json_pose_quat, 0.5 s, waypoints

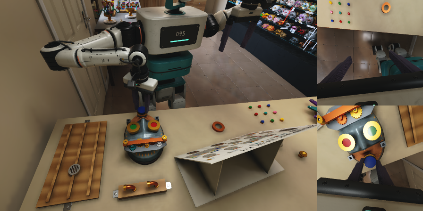R 324 -256 114, 0 0 -100, -70 -71 0, 41. L 260 240 313, 0 0 -100, 0 -100 0, 128. Base. Camera 791 -383 610, -65 29 -70, 38 93 4
{"right": {"position": [0.324, -0.256, 0.114], "rotation": [0.001, 0.926, -0.378, -0.002], "gripper": 0.041}, "left": {"position": [0.260, 0.240, 0.313], "rotation": [0.000, 1.000, 0.000, 0.000], "gripper": 0.128}, "base": [0.000, 0.000, 0.000]}

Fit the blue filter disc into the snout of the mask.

{"right": {"position": [0.324, -0.256, 0.108], "rotation": [0.000, 0.925, -0.379, -0.001], "gripper": 0.035}, "left": {"position": [0.261, 0.241, 0.313]}}
